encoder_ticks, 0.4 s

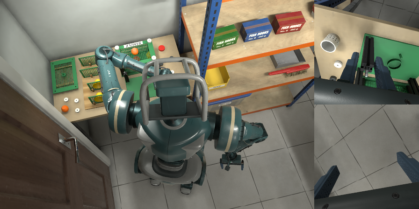R joints 22 34 -124 57 -131 32 -110, 56 -375 435, -29 -25 -92, -7 97 -24, 110. L joints 82 32 -101 131 62 -92 125, 332 102 886, 24 10 -97, -39 92 0, 31. Torso joints 395. Base. Camera -313 -57 2205, 37 12 -92, 19 -98 -5
2301,2435,641,2695,556,2414,799,110,2979,2411,899,3543,2755,1003,3466,31,395,0,0,2048

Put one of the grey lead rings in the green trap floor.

2301,2434,641,2695,556,2414,799,110,2997,2414,922,3553,2788,988,3464,31,395,0,0,2048
